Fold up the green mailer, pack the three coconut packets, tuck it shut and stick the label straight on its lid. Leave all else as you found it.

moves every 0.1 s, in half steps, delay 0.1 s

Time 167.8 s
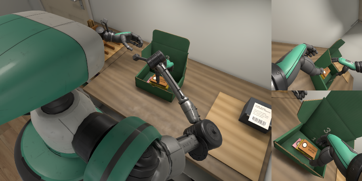C551 R524657404503600499543499590069t515505625i521589626m504589626r488589622l473591608e548634308 L493639449562527427423503436059t515490624i521416625m504416625r488415621l472413610e391639404

R536482398498486502500
R569490405498486500500
R593492420500488502500t500502500i500499500m500499500l500499500
R601490436503490503500t500506500i500497500m500498499
R595486468508496510500t500501500i500499500m500499500
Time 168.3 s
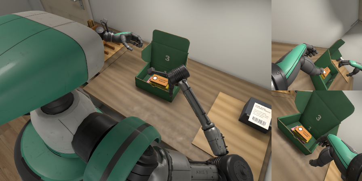C551 R538653379500600501531499595069t516505625i521589626m504589626r488589622l473591608e558629278 L493639449562527427423503436059t515490624i521416625m504416625r488415621l472413610e391639404

R585480514519506520500t499498500l500498501e505478466
R577474550527514529500i500501500
R573472570530518532500l500499501
R568472575529518530500l500501500
R560476577526514525500
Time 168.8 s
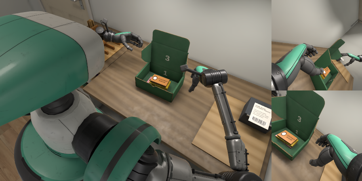C551 R559647385481596520538489592067t515505625i521588626m504588626r488589622l473589609e559625270 L493639449562527427423503436059t515490624i521416625m504416625r488415621l472413610e391640404

R547482572518510516500
R530488561510506508500
R514494544
R503498522
R499500506
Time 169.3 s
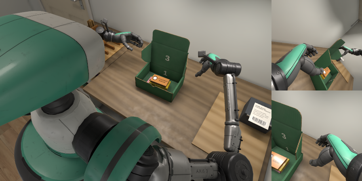C551 R570643402469589534547483587068t515505625i521588626m504588626r488589622l473590609e557629284 L493639449562527427423503436059t515490624i521416625m504416625r488415621l472413610e391640404

hold
hold
hold
R479496525 L534498486493492506500
R460494548 L564496473486486509500
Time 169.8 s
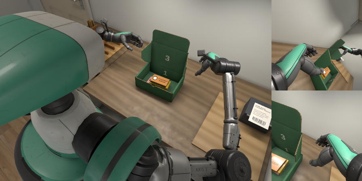C551 R570643403470589534547483586068t515505625i521588626m504588626r488589622l473590609e557629285 L494639449563527427424502435059t515491624i521416625m504416625r488415621l472413610e391640404

R453494547 L566496467489490507500
R460496533 L553498470495496503500
R470498521 L543498472
R476498513 L539498473
R484500510 L537500473
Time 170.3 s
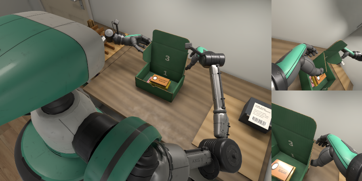C551 R559642413470589534547483587068t514505625i521588626m504588626r488589622l473590609e555630294 L509638441566525429428494431060t515491624i521416625m504416625r488415621l472413610e396641404

R488500509t501501500 L536500476t500496500i500503500m500503500r500503500l500502500
R491500506 L529500481t500494500i500505500m500505500r500505500l500504500
R495500503t502501500 L520500487i500505500r500505500
Rt502501500 L513498495t500501500i500505500m500505500r500505500l500503499
Rt502501500 L510498498i500505500m500505500r500505500l500503500
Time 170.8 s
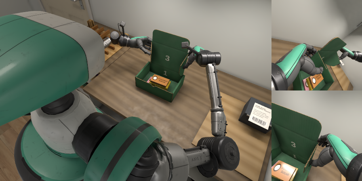C551 R557642414470589534547483587068t514505624i521588626m504588626r488589622l473590609e555631296 L516639436566525429428494431051t515486624i521421625m504420625r488420621l472417610e400642404

L506500501i500505500m500505500r500505500l500504500
L504502501i500505500m500505500r500505500l500505500
L502500502i500505500m500505500r500505500
Rt502502500 L502500502i500505500m500505500r500505500l500504500
L505500503i500505500m500505500r500505500l500505500
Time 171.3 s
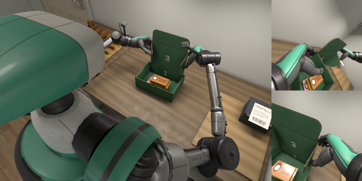C551 R557642414470589534547483587068t515505624i521588626m504588626r488589622l473590609e555631296 L518639436566525429428494431046t515490624i521429625m504429625r488428621l473423609e401642404

L505500503i500505500m500505500r500505500l500505500
Rt502501500 L505500503i500505500m500505500r500504500l500505500
L505498503i500499500m500505500r500504500l500505500
L505498503t500488500i500504499m500501500r500505500l500507500
L505500503t501472496i500511496m500503498l500506500
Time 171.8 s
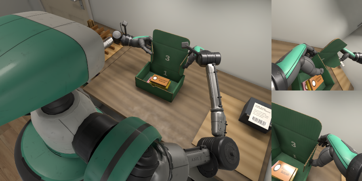C551 R557642414470589534547483587067t515506624i521588626m504588626r488589622l473590609e555631296 L519639437566525429428494431042t515491624i521433625m504435625r488435621l473432609e403641404

Rt502500500 Lt501480498i500509498m500502499
L503500503t501487498i500510498m500505499r500504500l500505500
L503498503i499511498m500506500r500506500l500506500
Lt501492498i499511497m500506499r500506500l500506500
Lt501489498i499510497m500505499r500505500l500505500
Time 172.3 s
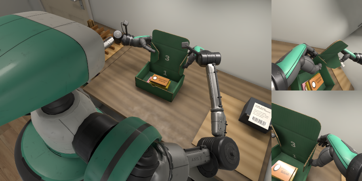C551 R557642415470589534547483587067t516506624i521588626m504588626r488589622l473590609e555631296 L520639438566525429428494431015t515473623i521444624m504442624r488442622l473441609e404641405

Rt500500501 Lt501488497i500508498m500505499r500504500l500504500
L500498500t501488497i500508498m500505499r500504500l500504500
Lt501488497i500509498m500505500r500504500l500504500
L500498498502500500500t501485496i499511497m500505499r500504500l500504500e495496503
R493504495500498500500 L493498489513500493500t502482495i499512496m500506499r500505500l500504500e483504496
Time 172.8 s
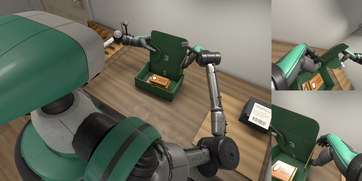C551 R557642415470589534547483587068t516505625i521588626m504588626r488589622l473590609e555631296 L520639438566525429428494431004t515468623i521450624m504448624r488448622l473447609e404641405

R485510489t500500499 L487500478524500487500t502479493i499513495m500507498r500504498
R482512485500498500500 L483502471527500482500t502477492i499515494m500507497r501505498
R484514485500496500500 L483504471527500482500t502475491i498516494m501508497
R486516485 L483506471529500481500t502474490i498516493
R488516484t501501500 L486508472529502483500t502472489i498517492
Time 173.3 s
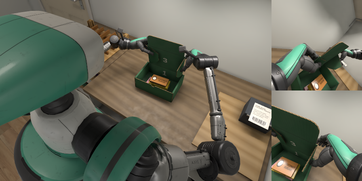C551 R553645411469589533545483588068t515505624i521588626m504588626r488589622l473590609e554632293 L516639433570530436429519432003t516469624i521451625m504451624r488452622l473451609e399645401

R490518484 L486510472529502483500
R490518484e501502479 L486512472529502481500t502470488m500508496
R491520486t501501501e501502479 L486514472527500482500t502469487i498518491m500508495
R493518485 L486516474527500484500t502468486i497518491m500509495
R495514487 L488516476525502484500
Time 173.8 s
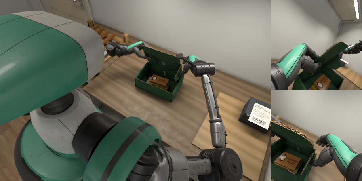C551 R551650407469589533545483588068t515505624i521588626m504588626r488589622l473590609e555633288 L513641427576534444435547440002t516469624i521451625m504451625r488452622l473451609e395653392

R501504485498498498500t501501500 L491516479522502487500t503466485i498520490m501509494
R508472480492494494500 L492516483520502487500
R512436473489490488500 L492516483518502490500t503465483i497521489m501510494
R503408479483490479500 L495512489513500493500
R486402491477494472500t500499500 L498508492t503463482i497522488m499511493r500503498
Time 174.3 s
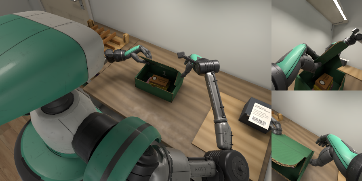C551 R552643402474593527539485591066t515506625i521588626m504588626r488589622l473590609e557630285 L510644423579535451441564451002t516468624i521451625m506451624r488452622l473451609e395659384

R454416506474504467500 L501506496502502500500
R430438516476514464500 Lt503462481i497523488m499512493
R407462525480524467500 Lt503461480
R396482531486530474500 Lt503460479i497524487
R396500540493532485500e452476607 Lt504459478i497525486m500513492
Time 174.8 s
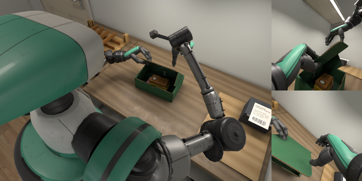C551 R537626404503600508546492589067t515506625i521588626m504588626r488589622l473590609e557618305 L510645423580535451442566453002t516468624i521451625m505451624r487452621l473451609e395660383

R403510542497532495500e446482596
R420518528500528498500 L502504500
R437522510503520497500
R457526493505512497500
R472532484507506494500
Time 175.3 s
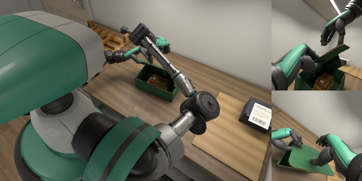C551 R515629410511599505565489575064t514509625i521588626m504588626r488589622l473590609e545615326 L510645422580535451442566453002t516469624i521452625m504452624r487452621l473451609e395660383

R482538482506502492500t501495500 Lt504458478i498522488
R488544484508500492500t501494500
R494546491510498492500t501494500 Lt507457477i498519489r502506497l501502499
R500550498510498490500t501494500 L498494502
R505550503510500490500t501495499 L498496500500498500500
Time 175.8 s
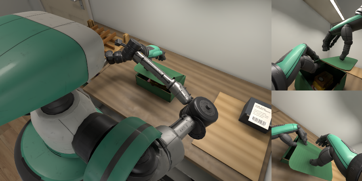C551 R512638408518598513566478572066t515507625i521588626m504588626r488589622l473590609e544621324 L510646422579536451441566453002t513471624i520455624m504451624r487450622l473450609e396660382

R508548508510500490500t501495499 L498498498502498500500i498517491m501513491r501506497l500502499
R509540512510498490500 L497500497502500500500
R511534514508498490500e504504491 L497500497503500497500
R512528516508500492500t502501501 L497502495503500497500t507457478i498520489m501514491
R514524515508500492500t502502501 L496506493505500497500
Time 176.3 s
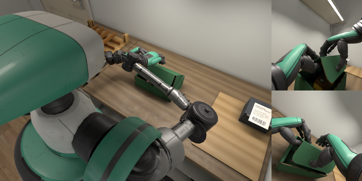C551 R514647411526594521563467570072t514501624i521588626m504588626r488589622l473590609e545624322 L510646422581535453444569454002t514469624i521453625m504452624r488451621l473452609e396661381

R508526508507500494500t502504501 L495510489511500495500
R504526501505500495500t502506501 L495514487517500492500t507458478i498522488r501503499
R501526496505500495500 L495516485518502490500
R498524492505500495500t502507501 L493520485518502490500
R498522490505500495500t502507500 L493520485518500490500
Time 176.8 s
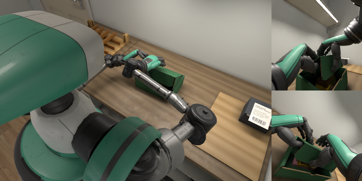C551 R514653412531592526562460568071t515502624i521588626m504588626r488589622l473590609e544627321 L508648420583534457449578464002t515469624i521452625m504452624r488452621l473452608e397663377

R495520489507500494500t502507500 L495520487518500490500
R495516489 L495518489515502493500m501515490r500502499
R498510490503498497500t502506500 L498516490511502495500
R501506496 L498512492507500496500
R502502500t501505500
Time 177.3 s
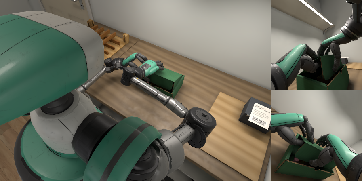C551 R513657409534589530560455566068t516505624i521588626m504588626r488589622l473590609e544629319 L507652418586532461456586474002t516468624i521451625m505452624r488452621l473452608e399665373

Rt501505500
hold
R504498499t501505500
R505494493493496506500
R507488484485490514500
R507482476480484519500t500505501e527482475 Lt505459478m501516489
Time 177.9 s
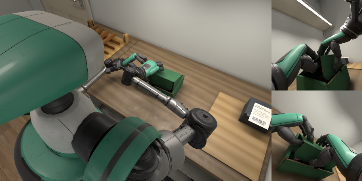C551 R513656408531591528560459569067t516506624i521588626m504588626r488589622l473590609e545629318 L507652418587532462457587475002t516468624i521451625m505452624r488452621l473452608e400665372

R504480472478482521500 Lt504467486i498518491m500512492
R502480471476482522500t499502500 Lt501488497i499506498m500504498r500501500
R499482469476482522500t499497500 Lt500501500i500499500m500499500r500499500l500499500
R498482472480484519500t499496500 Li500499500m500499500r500498500l500498500
R497486478483486516500 Lt500501499i500498500m500498500r500497500l500497500
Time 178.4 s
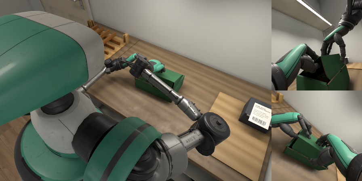C551 R512652400510599511553485584065t516508625i521588626m504588626r488589622l473590609e551626311 L507652418587532462457587475005t516471624i521451625m505451624r488452621l473452608e400665372

R499492486488492511500 L496506501t500501499i500494501m500497500r500497500l500497500
R501496494493496506500 L489506507t500503499i500490500m500492500r500493500l500494500
L475506516500502502500t500505500i500481499m500487501r500489500l499488501e484494512
Rm501498499 L462502523t500503501i500482499l500490500e479492515
L455500528498504500500t499500501i500492500r500491501l500491500e477490515
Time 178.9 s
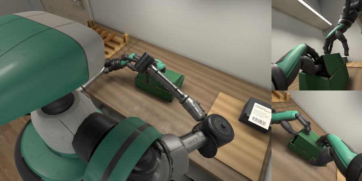C551 R512650398503600505549495587067t515506625i521588625m504589626r488589622l473590609e553624309 L503653420586533461455586476023t515477624i520438625m505440625r488442621l472441609e398665373

R500502498 L452502531497504503500t500501500i500497500m499494500r500491501l500491500
R500504498 L452496533494502510500t500507500i500495500m499490500r500489500l500488501
R497510497 L456488532496502519500t500507500i501492500m500490500r500490500l500488500
R494520493 L471486525503504532500t500503500m500493500l500492500
R493528489 L489486513510506543500t500499500
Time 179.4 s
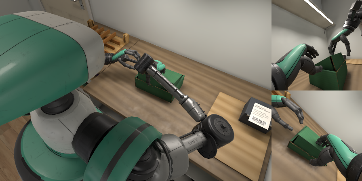C551 R512652397503600505549495587067t515506625i521588625m504588625r488589622l473590609e553625309 L491652428581541458446580474042t515483624i521426625m504427625r488426622l473425609e390661378

R493534489m500498501 L499486504515506550500
R494538491 L500486502518506551500
R494536493 L500488500518506553500
R497534495e500508492 L502488500518506553500
R499526496 L502488502518506551500
